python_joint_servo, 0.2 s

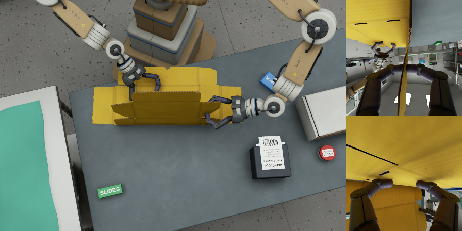R joints 69 0 -113 76 -10 -17 -7, 408 145 6, 30 71 -63, -92 39 0, 46, tips 0 -31 130, 0 32 130. L joints 81 75 -124 85 11 50 -29, 411 352 111, 38 -85 -37, 92 40 4, 0, tips 0 10 129, 0 -5 130. Torso joints 516. Base. Camera 726 375 1280, -22 -10 -97, -40 92 0
right.servo_j([1.207, -0.006, -1.967, 1.318, -0.174, -0.299, -0.116])
right.gripper.move(0.046)
right.move_thumb(0.000, -0.031, 0.130)
right.move_index(0.000, 0.032, 0.130)
left.servo_j([1.410, 1.310, -2.171, 1.477, 0.189, 0.875, -0.503])
left.gripper.move(0.000)
left.move_thumb(0.000, 0.010, 0.129)
left.move_index(0.000, -0.005, 0.130)
torso.move(0.516)
base.move(0.000, 0.000, 0.000)

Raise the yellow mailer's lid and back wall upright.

right.servo_j([1.194, -0.014, -1.976, 1.296, -0.171, -0.295, -0.123])
right.gripper.move(0.054)
right.move_thumb(0.000, -0.034, 0.132)
right.move_index(0.000, 0.037, 0.133)
left.servo_j([1.429, 1.334, -2.220, 1.540, 0.186, 0.840, -0.682])
left.move_thumb(0.000, 0.000, 0.122)
left.move_index(0.000, 0.012, 0.118)
